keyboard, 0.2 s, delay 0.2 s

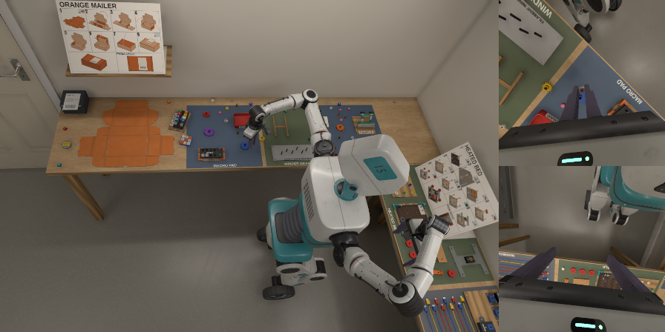R 766 1329 432, 0 100 0, -8 0 100, 128. L 162 1517 1036, 1 100 -1, -57 0 -82, 14. Base. Camera 2394, 8 86 51, 100 -10 0

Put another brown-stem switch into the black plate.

L> a52 f1 s12 q10 x14
